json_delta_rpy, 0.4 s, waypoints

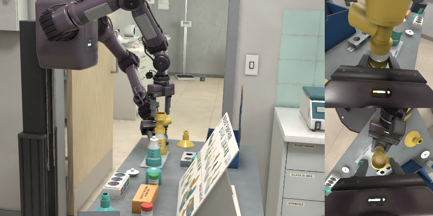R 435 -15 1041, 0 0 -100, 63 78 0, 63. L 437 -18 915, 44 -79 -44, -87 -49 0, 49. Base. Camera 750 -1809 1471, -16 96 -22, 98 18 3

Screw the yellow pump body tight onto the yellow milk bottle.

{"right": {"position": {"x": 0.1, "y": -0.5, "z": 0.3}, "rotation": {"roll": 0.0, "pitch": 0.0, "yaw": -0.1}, "grip": 0.39}, "left": {"position": {"x": -0.1, "y": 0.0, "z": -0.6}, "rotation": {"roll": 0.1, "pitch": 0.0, "yaw": 0.0}, "grip": 0.39}, "base": {"forward": 0.1, "left": -0.2, "turn_left": 0.0}}
